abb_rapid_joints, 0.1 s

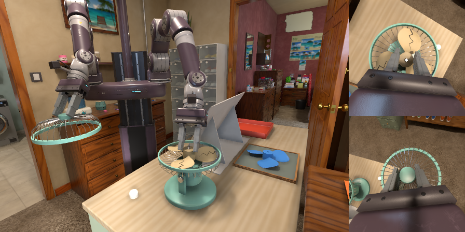R joints -22 -9 61 98 -103 23 -47, 467 -119 279, 62 -16 -77, -25 -97 0, 42. L joints 20 30 50 71 74 21 69, 547 286 164, 47 -19 -86, -37 -93 0, 38. Torso joints 882. Base. Camera 1057 235 407, -96 2 -26, 4 100 -5
T_ROB_R: MoveAbsJ [-21.5,-8.6,61.4,98.1,-102.7,22.7,-47.2], vmax, fine, tool0;
T_ROB_R: g_MoveTo 41.9;
T_ROB_L: MoveAbsJ [20.1,29.9,49.8,70.8,74.3,20.7,68.8], vmax, fine, tool0;
T_ROB_L: g_MoveTo 37.7;
Set_torso [881.7];
Set_base [0.0,0.0,0.0];

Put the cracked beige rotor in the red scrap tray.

T_ROB_R: MoveAbsJ [-21.5,-8.8,61.5,98.3,-102.7,22.7,-47.1], vmax, fine, tool0;
T_ROB_R: g_MoveTo 31.7;
T_ROB_L: MoveAbsJ [20.1,27.9,47.1,74.5,71.6,21.0,71.6], vmax, fine, tool0;
T_ROB_L: g_MoveTo 0.0;
Set_base [-0.1,0.0,0.0];
